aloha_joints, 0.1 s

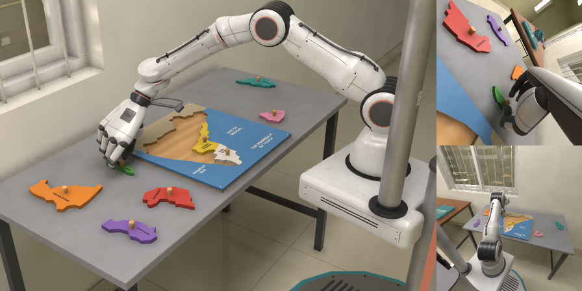R joints -22 55 69 -112 -59 66, 700 399 25, 32 13 -94, -39 92 0, 13, tips 24 42 154, 25 91 157, 9 62 106, -14 57 94, -30 56 84. Torso joints 470. Base. Camera -514 1162 870, 62 -61 -49, -70 -71 -1
[-0.378, 0.952, 1.205, -1.962, -1.031, 1.144, 0.10, 0.024, 0.042, 0.154, 0.025, 0.091, 0.157, 0.009, 0.062, 0.106, -0.014, 0.057, 0.094, -0.030, 0.056, 0.084, 0.470, 0.000, 0.000, 0.000]

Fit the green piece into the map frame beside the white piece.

[-0.377, 0.962, 1.210, -1.955, -1.020, 1.124, 0.04, 0.024, 0.047, 0.154, 0.025, 0.085, 0.156, 0.009, 0.062, 0.106, -0.014, 0.058, 0.094, -0.030, 0.055, 0.084, 0.471, 0.000, 0.000, 0.000]
